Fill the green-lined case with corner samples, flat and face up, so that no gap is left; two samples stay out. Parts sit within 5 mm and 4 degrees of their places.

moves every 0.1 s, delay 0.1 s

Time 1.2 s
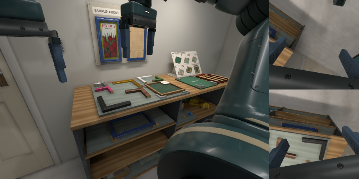C523 R502506340500600499434500425110e562482308 L450516291500600500433501426110e432477220 E451524

hold
B501499498
B504496494
B508492488
B512487481
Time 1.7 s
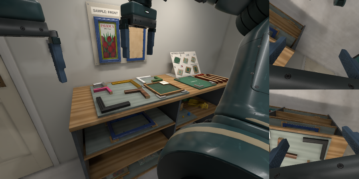C523 R502506340500600500434500425110e562482308 L450516291501600501433501426110e432477220 E451524

B515483475
B519479470
B522476465
B524472461
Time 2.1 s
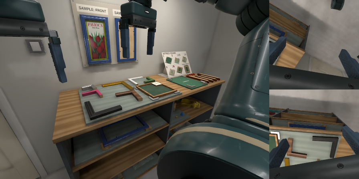C523 R502506340500600500434500425110e562482308 L450516291501600501433501426110e432477220 E451524

B527469457
B529467452
B531465449
B532463447
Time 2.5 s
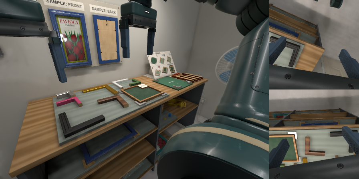C523 R502506340500600500434500425110e562482308 L450516291501600501433501426110e432477220 E451524

B532462446
B533461445
B534461445
B534462445
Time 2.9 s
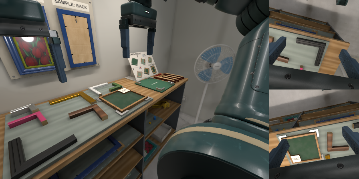C523 R502506340500600500434500425110e562482308 L450516291500600500433501426110e432477220 E451524

B532462446
B531463448
B530465450
B528468453
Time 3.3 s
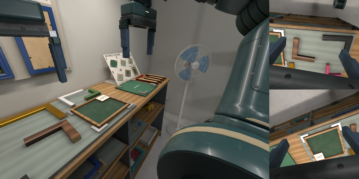C523 R502507340500600499434499425110e562482308 L450516291500600500433501426110e432477220 E451524

B526471457
B524473461
B521476466
B518480471
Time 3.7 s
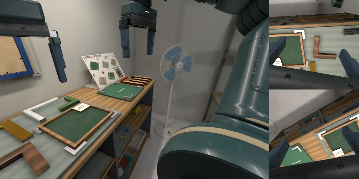C523 R502507340500600499434499425110e562482308 L450516291500600500433500426110e432477219 E451524

B515484476
B511488482
B507493489
B503497495
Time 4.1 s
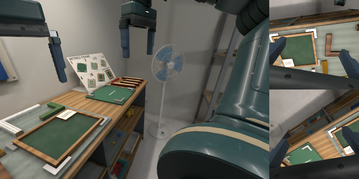C523 R502507340500600499434499425110e562482308 L450516291500600500433500426110e432477219 E451524

hold
B501499499
B502498498
B502498497
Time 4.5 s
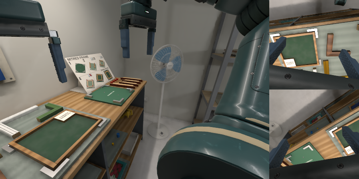C523 R502506340500600500434500425110e562482308 L450516291500600501433501426110e432477220 E451524

B503497496
B503497495
B504496494
B504495493
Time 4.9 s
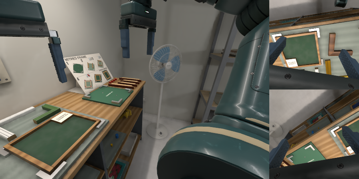C523 R502506340500600500434500425110e562482308 L450516291500600500433501426110e432477220 E451524

B505495492
B505495491
B506494491
B506493491
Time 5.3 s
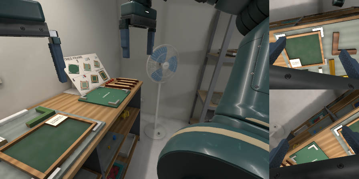C523 R502506340500600500434500425110e562482308 L450516291500600501433501426110e432477220 E451524

B506493490
B507493489
B507493489
B507493489
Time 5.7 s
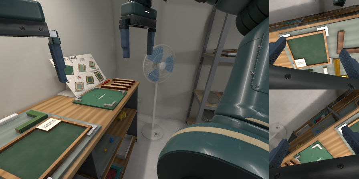C523 R502506340500600500434500425110e562482308 L450516291500600500433501426110e432477220 E451524

B507492489
B507492489
B507492489
B507492489
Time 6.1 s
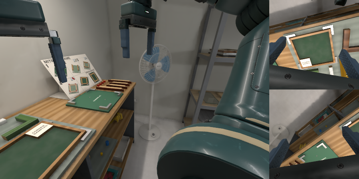C523 R502506340500600499434500425110e562482308 L450516291500600500433501426110e432477220 E451524

B507493489
B507493489
B507493489
B507493489
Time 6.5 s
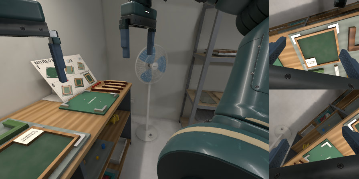C523 R502506340500600500434500425110e562482308 L450516291500600500433501426110e432477220 E451524

B506493490
B506494491
B505494492
B505495493
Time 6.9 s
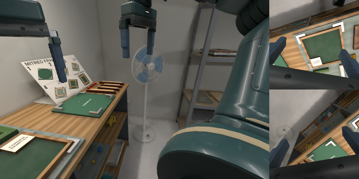C523 R502506340500600499434500425110e562482308 L450516291500600500433501426110e432477220 E451524

B504495493
B504496493
B504497495
B503497496
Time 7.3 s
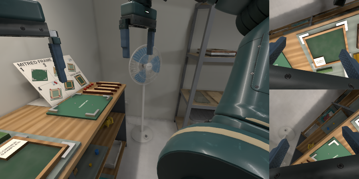C523 R502506340500600499434499425110e562482308 L450516291500600500433501426110e432477220 E451524

B502497497
B501498497
hold
hold
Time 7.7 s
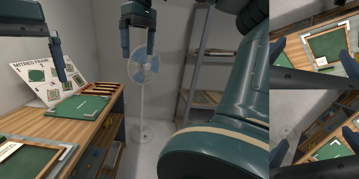C523 R502506340500600499434500425110e562482308 L450516291500600500433501426110e432477220 E451524

hold
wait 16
E502500
E516500
E541500
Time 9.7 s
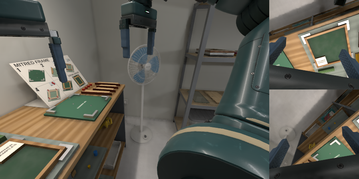C523 R504506340500600499433500426110e563482307 L451516292500600500432501427110e432477221 E452524

E572500
E602500
E627500
E645500
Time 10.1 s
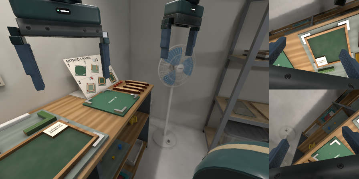C523 R547506329500600500410500457110e590482276 L480516305501600500409501458110e435477246 E475524

E655500
E656500
E648500
E631500
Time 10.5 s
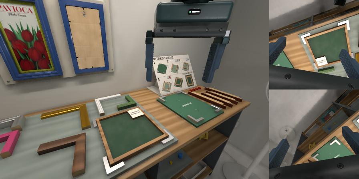C523 R600506275500600500403500523110e601482207 L533516298501600500403501524110e462477280 E514524

E607500
E577500
E544500
hold
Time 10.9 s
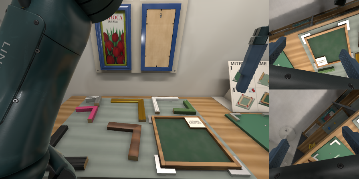C523 R612506232499600500419500559110e586482169 L558516279501600500420501559110e485477290 E536524

hold
hold
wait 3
B500499498
B502495487
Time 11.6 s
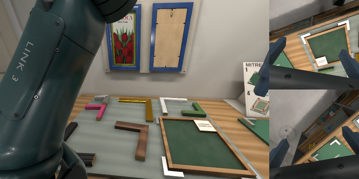C523 R612506229499600500420500561110e584482166 L560516277501600500421501561110e487477290 E537524

B504489470
B505483455
B505481451
B505484457
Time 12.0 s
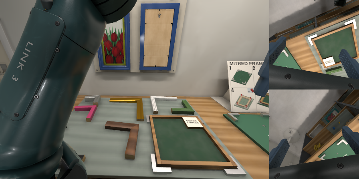C523 R612506229500600500420500561110e584482164 L560516277501600499421501561110e489477290 E537524

B503490472
hold
hold
hold
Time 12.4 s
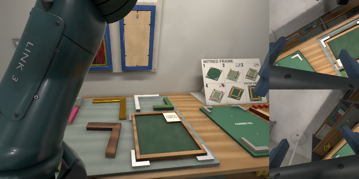C523 R612507229499600500420499561110e584482167 L560516277500600500421500561110e487477290 E537524

hold
hold
hold
hold
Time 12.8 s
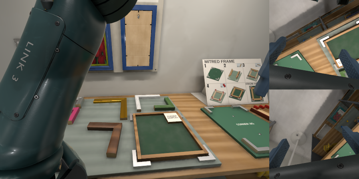C523 R612506229499600500420500561110e584482166 L560516277501600500421501561110e487477290 E537524

hold
L499500504
L497499512499499500500
L494500521499499499500e493505519
L491500530498498498500e489508528
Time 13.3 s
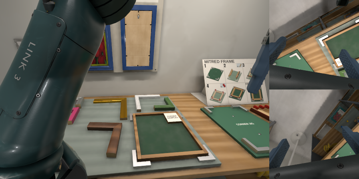C523 R612507229499600500420500561110e584482167 L558515282501600499421502561110e485478294 E537524

L487502539498497499500e486511532
L484505547498496499500e483515537
L481508554498495498500e478520541
L476513559498494498500e474524542
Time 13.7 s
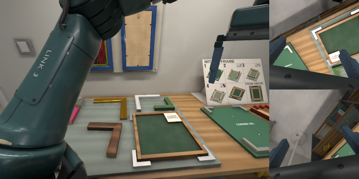C523 R612507229499600500420499561110e584482166 L552518302504600495417506556110e477485311 E537524

L471518563498492499500e471529541
L467523565499490499500e468533539
L463528564500489499500e465536535
L459531562500489500500e464538530
